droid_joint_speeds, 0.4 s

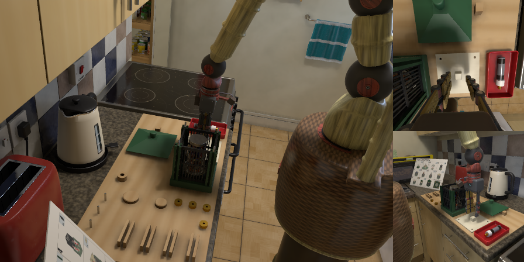R joints 2 17 45 98 0 20 -18, 502 -15 984, 1 0 -100, 27 -96 0, 40. Torso joints 423. Camera 115 1074 1738, 30 -79 -54, -90 -42 11

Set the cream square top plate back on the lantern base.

[0.00, 0.01, 0.00, -0.01, 0.00, 0.00, 0.00, 0.70, 0.000]
